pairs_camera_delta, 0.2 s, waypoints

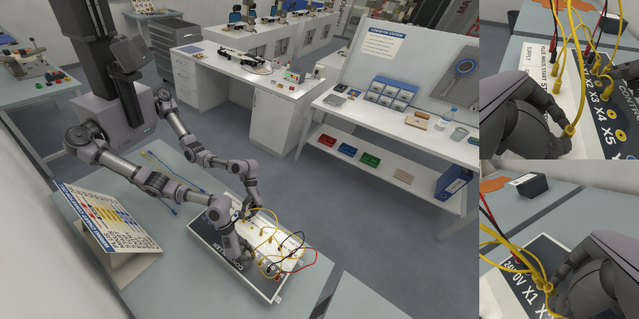R 44 374 847, 66 51 55, -13 80 -59, 0, tips 13 37 124, 21 58 126, 5 45 64, -12 42 57, -28 40 52. L 27 256 970, -51 86 8, -83 -52 20, 2, tips 13 -34 124, 21 -56 126, 5 -45 64, -12 -43 57, -28 -40 52. Base. Camera 936, 6 -73 -68

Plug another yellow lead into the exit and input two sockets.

R: position x=+0 y=+0 z=+1 rotation rx=-0.1 ry=+0.0 rz=+0.0 grip=+1 thumb thumb_x=+2 thumb_y=+7 thumb_z=-2 index index_x=-1 index_y=-8 index_z=-3 middle middle_x=+0 middle_y=+0 middle_z=+0 ring ring_x=+0 ring_y=+0 ring_z=+0 little little_x=+0 little_y=-1 little_z=+0 | L: position x=+1 y=+0 z=+0 rotation rx=-0.1 ry=+0.5 rz=-0.5 grip=-2 thumb thumb_x=+2 thumb_y=-7 thumb_z=-1 index index_x=-1 index_y=+7 index_z=-2 middle middle_x=+0 middle_y=+0 middle_z=+0 ring ring_x=+0 ring_y=+0 ring_z=+0 little little_x=+0 little_y=+0 little_z=+0 | base forward=+0 left=+0 turn_left=+0.0
